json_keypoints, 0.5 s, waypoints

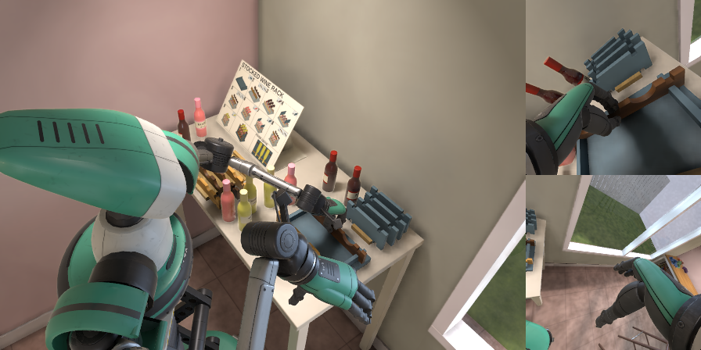R 396 -153 437, 0 0 -100, 100 0 0, 96, tips 15 -12 123, 21 106 124, 4 106 125, -13 107 122, -28 104 102. L 497 314 50, 3 0 -100, -79 -61 -2, 6, tips 15 -37 123, 24 -57 125, 6 -57 125, -10 -41 59, -20 -38 54. Base. Camera 288 -511 1093, -1 71 -70, 100 3 1
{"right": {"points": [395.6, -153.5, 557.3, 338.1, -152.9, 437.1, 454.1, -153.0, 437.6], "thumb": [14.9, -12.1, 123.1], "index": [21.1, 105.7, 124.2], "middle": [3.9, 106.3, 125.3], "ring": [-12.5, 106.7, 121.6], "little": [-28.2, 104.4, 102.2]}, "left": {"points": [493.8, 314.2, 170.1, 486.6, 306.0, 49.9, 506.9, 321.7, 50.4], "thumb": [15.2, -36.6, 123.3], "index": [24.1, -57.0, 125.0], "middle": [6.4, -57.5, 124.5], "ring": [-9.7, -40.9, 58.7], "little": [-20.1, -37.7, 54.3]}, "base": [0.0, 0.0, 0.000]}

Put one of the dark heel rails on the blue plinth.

{"right": {"points": [396.0, -153.3, 557.3, 338.5, -152.7, 437.1, 454.5, -152.8, 437.5], "thumb": [14.9, -12.0, 123.1]}, "left": {"points": [494.7, 314.2, 170.1, 484.7, 304.1, 49.8, 510.5, 324.0, 50.4], "thumb": [14.9, -32.3, 123.6], "index": [24.1, -61.3, 125.2], "middle": [6.4, -61.7, 124.8], "ring": [-9.9, -41.2, 58.2], "little": [-19.7, -37.7, 54.2]}, "base": [-0.1, -0.1, 0.000]}
